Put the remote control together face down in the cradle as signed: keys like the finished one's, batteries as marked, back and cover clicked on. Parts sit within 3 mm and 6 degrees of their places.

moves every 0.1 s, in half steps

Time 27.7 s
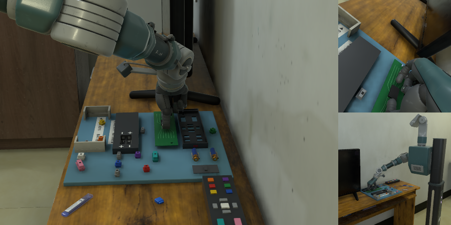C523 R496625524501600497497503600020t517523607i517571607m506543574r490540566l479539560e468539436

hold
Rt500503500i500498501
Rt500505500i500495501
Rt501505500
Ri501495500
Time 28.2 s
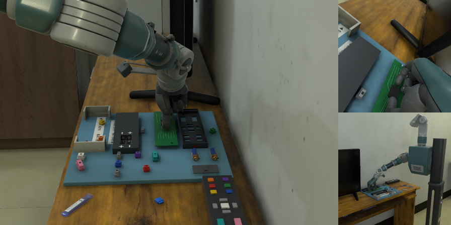C523 R496625524501600497497503600014t517526607i517567608m506543574r490540566l479539560e467539436

Rt500497500i501495500
Ri501495500
Ri500495500
Ri500495500
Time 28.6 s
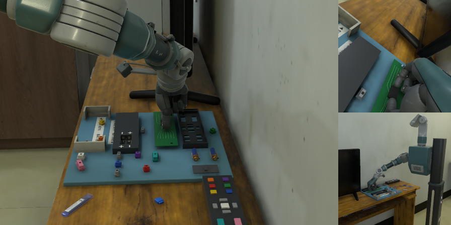C523 R496625524501600497497503600014t517523607i518560608m506543574r490540566l479539560e467539436

Ri500495500
Rt500501499i500501500
Rt500504499i500499499m500500499r500500499l500500499
Rt500505498i500498498m500500497r500500497l501500497
R499496502
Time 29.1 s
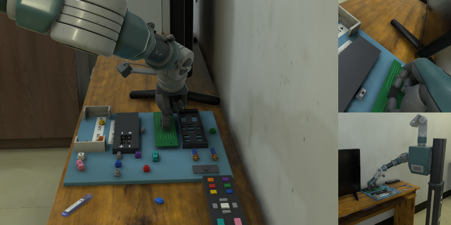C523 R496625524501600497497503600012t517525607i518560607m507543573r490540565l479539558e467539436

R498476503t500503499i501496499m500500497r500500497l501501497
R493454503m500500497r500500497l500500498
R475446497i501495498m500500497l500500498
R454456492500498500500m500500497r500500497l500500498
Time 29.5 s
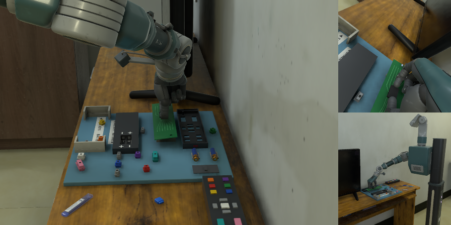C523 R494618524502600497497503600011t517526607i518561608m507543569r490540561l479539555e468535433

R432472489e500468468
R420488488500498503500m500500497r500501498l500501498e500474476
R419500487500498503500
R429508490500498503500
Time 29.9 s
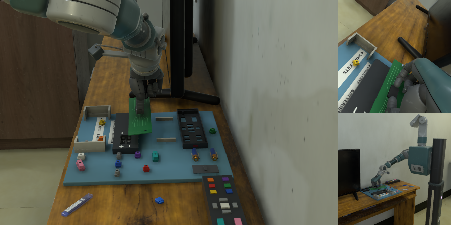C523 R479615522501600497496503600011t517526607i518561608m507543565r490541559l478540553e468529428

R454516492m500501499r500501499l500501499
R475520497
R490514500
hold
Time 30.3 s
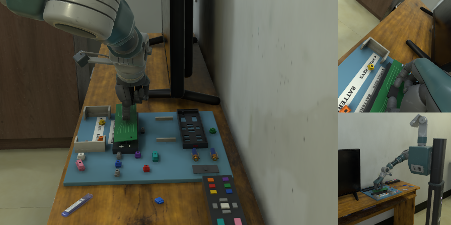C523 R473618520500600497495503600011t517526607i518561608m507544564r490542558l478541552e468530426

hold
hold
R500510503498500506500
R504522505498500510500
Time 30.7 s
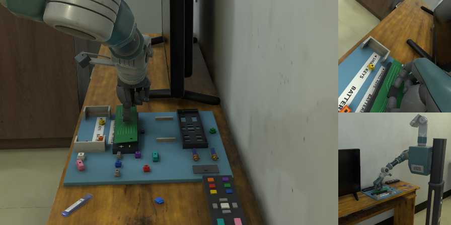C523 R473619521497600497495503600011t517526607i518561608m507544564r490542558l478541552e468531427

R502526504
R499522502498500503500e499514509
R497514500e500506507
Re501502506
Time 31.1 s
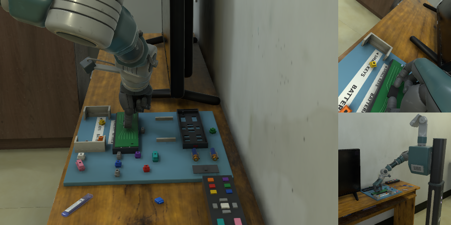C523 R473623521494600496495504600011t517526607i518561608m507544564r490542558l478541552e468534429

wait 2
Rt500501499i501496498
Ri500499500
Rt500499500i500501500
Rt500498500
Rt500497500i500502500
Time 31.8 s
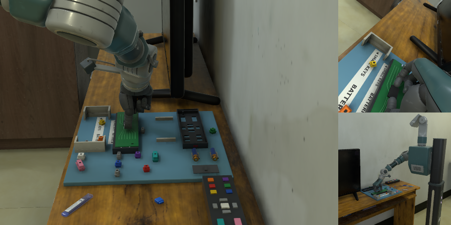C523 R474623521494600495495504600013t517525607i518562608m507544564r490542558l478541552e468534429

Rt499497500i499503500
Rt499495500i499508500m500500502r500500501l500499501
Ri498512500m500499505r500500503l501498503
Rt500499500i499511499m500500506r500499504l501498503
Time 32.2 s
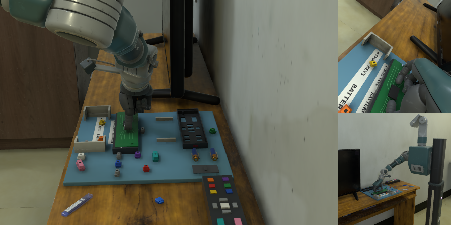C523 R474623521494600496495504600023t516520607i517571608m507544568r490541560l479540554e468534429

Rt500502500i499508500m500500506l501498503
R497496500i499504500m500500505r500500502l500500504
R496474502i500499500r500500502
R497454500t500501500i500497500l500501503
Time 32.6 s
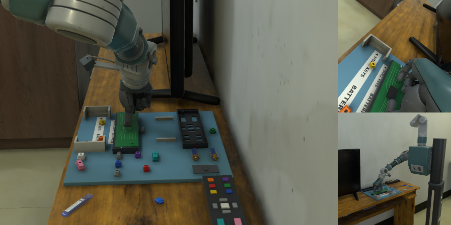C523 R473620521494600496495504600023t516522607i516575607m507544574r490541563l479539558e468533429

R492446494501504498500i500496500r500500502l500500502
R484454484500508500500i500497500r500500502
R476470476500514500500e496468471
R473484472500516500500r500500502e495472469
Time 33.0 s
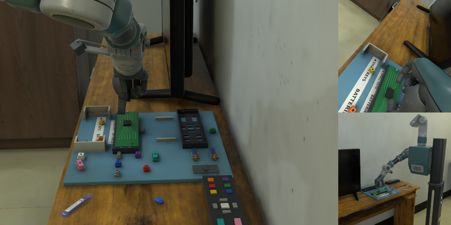C523 R470612517495600497502504600020t516522607i517572607m507544574r491541565l478539560e468526424

R479492481500512500500e495486479
hold
hold
hold
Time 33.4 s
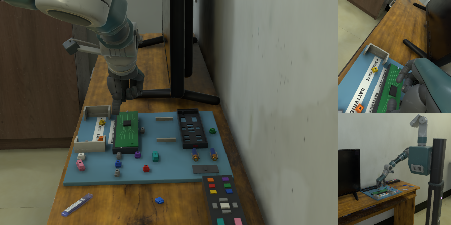C523 R469612515494600497506504600020t516522607i517572607m507544574r491541566l478539560e467524421

Ri500500501
Rt501498504i499503506
Rt501489513i498514515
Rt502477517i498526516
Rt498470511i500528508
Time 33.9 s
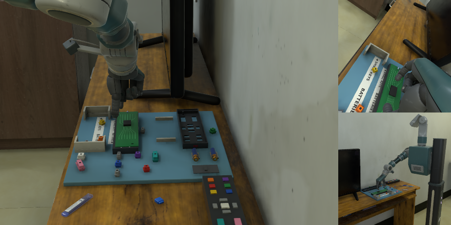C523 R469612515494600497506504600040t518511620i514588623m507544574r491541566l478539560e467524421

Rt498477504
Rt498488499i501507499
Rt499496499
hold
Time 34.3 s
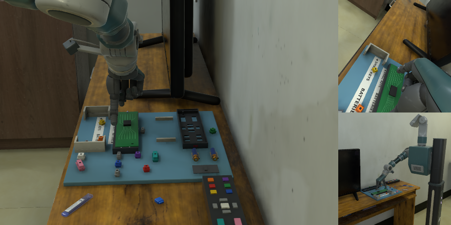C523 R469612515494600497506504600071t516488623i515606624m507544574r491541566l478539560e467524421

R496500499t499504501i500498501
R486500488502506497500t500510501i500493501
R476500476505514496500t500512501i500488501
R470500469506518495500t500513500i500488500
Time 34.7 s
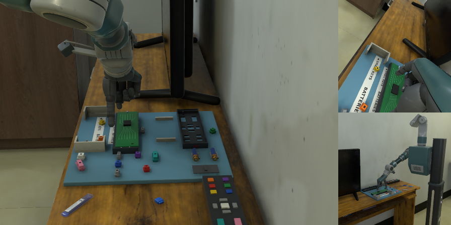C523 R467612513496600499510502599058t515497624i515597625m507544574r491541566l478539560e465525417

R469502468507520493500t500512500i500488500
R470504469507520493500t500512500i500488500
R473508472506518495500t500514500i500487500
R481514482503512495500t500512500i500488500
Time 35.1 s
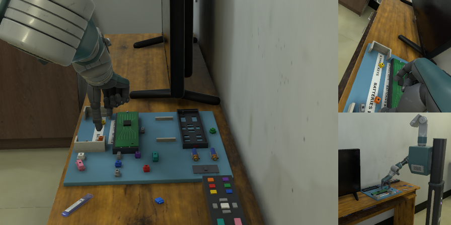C523 R461613506500600504524496597034t515513624i515581625m507544574r491541566l478539560e458534405

R490518490t500510500i500488500
R495514497t500509500i500488500
Rt500509500i500490500
Rt500509500i500495500
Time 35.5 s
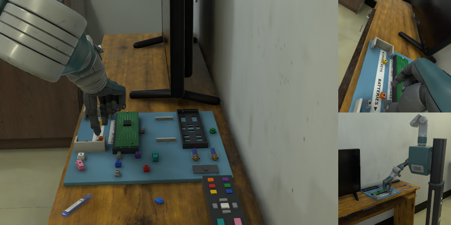C523 R460615505501600504526496596015t515525625i515566625m507544574r491541566l478539560e456537403

Rt500504500i500497500
Rt500501500i500498500
R498510503t500507498i501490498m500500499r500500498l500500499
R497526505t500501500i500499500m500500501r499500500l501500500
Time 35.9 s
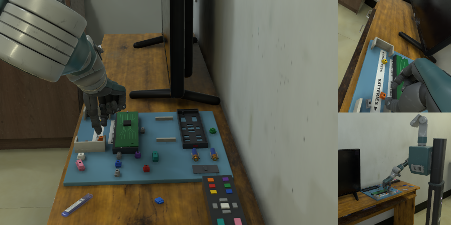C523 R460616505501600504526496596007t515530624i516561625m507544574r491541566l478539560e456537404

R495534504
R496532502t500498501
R498520499
hold
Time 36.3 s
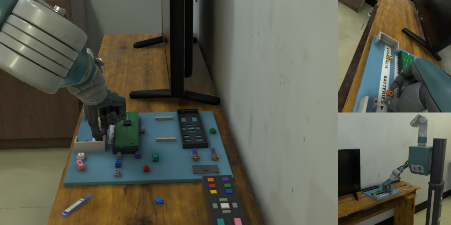C523 R459622505501600504526496597007t515531625i516562625m507544575r490541566l479539560e456541405

hold
hold
Rt500505500i500496500
Rt500505499i500497499m500500499r500500499
Rt500502500i500499500r501500500
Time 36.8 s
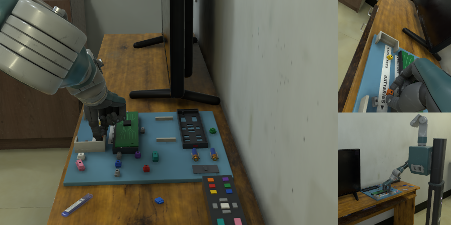C523 R459622505501600504526496597002t515535624i516559625m507544574r490541566l479539560e456541405

Rt500502500i500499500
Rt500505499i500495499m500500498r500500498l500500498
R499500502i501495499m500500497r500500497
R499498502t500505499i501495499m500500497l500500497
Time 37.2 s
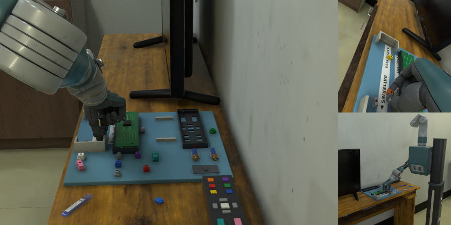C523 R459622505501600504526496597000t515536624i516558625m507544572r490541564l479539558e456541405

R499494502m500500497r500500497
R497490500m500500497r500500497l500500498
R497492500m500500497l500501498
Rt501503499i500497499r500501499
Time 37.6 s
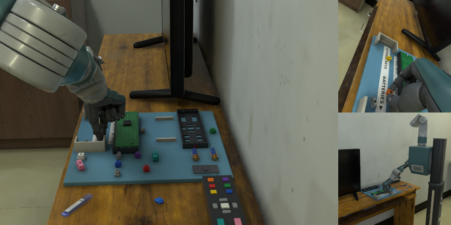C523 R459621505501600504526496597000t515537624i516557625m507544568r490541561l478540555e456540405

Rt501502499i500498499m499500500
Rm500500501r499500501l500500501
R499494502i500499500m500500502
R499478502t500504499i500497499r500500501
